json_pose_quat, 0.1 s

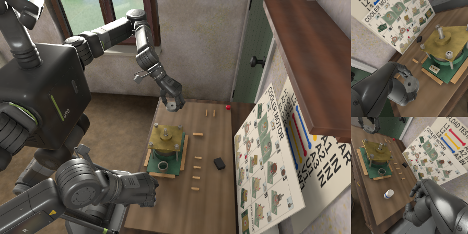R 393 -273 164, 0 0 -100, 81 58 -1, 9, tips 17 30 106, 18 65 108, 6 43 74, -10 40 66, -21 39 59. L 401 177 97, 1 1 -100, -94 33 0, 36, tips 14 -21 124, 24 -71 125, 6 -73 125, -10 -43 56, -22 -41 51. Base. Camera 546 -529 744, -13 70 -70, 99 15 -3
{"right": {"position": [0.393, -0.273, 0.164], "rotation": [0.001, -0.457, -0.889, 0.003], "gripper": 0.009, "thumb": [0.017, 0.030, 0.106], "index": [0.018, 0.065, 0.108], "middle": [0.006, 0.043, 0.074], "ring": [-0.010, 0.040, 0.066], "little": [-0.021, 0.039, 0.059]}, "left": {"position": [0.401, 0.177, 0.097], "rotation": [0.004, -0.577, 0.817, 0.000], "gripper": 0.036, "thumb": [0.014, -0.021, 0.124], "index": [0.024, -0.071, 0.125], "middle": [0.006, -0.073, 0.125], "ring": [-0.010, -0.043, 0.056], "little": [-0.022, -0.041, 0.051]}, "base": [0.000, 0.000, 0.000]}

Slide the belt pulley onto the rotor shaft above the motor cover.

{"right": {"position": [0.394, -0.274, 0.164], "rotation": [0.002, -0.457, -0.889, 0.002], "ring": [-0.010, 0.040, 0.065]}, "left": {"position": [0.404, 0.125, 0.127], "rotation": [0.013, -0.577, 0.817, 0.004], "gripper": 0.021, "thumb": [0.017, -0.054, 0.113], "index": [0.022, -0.056, 0.121], "middle": [0.005, -0.054, 0.118], "ring": [-0.010, -0.042, 0.056], "little": [-0.021, -0.041, 0.052]}}
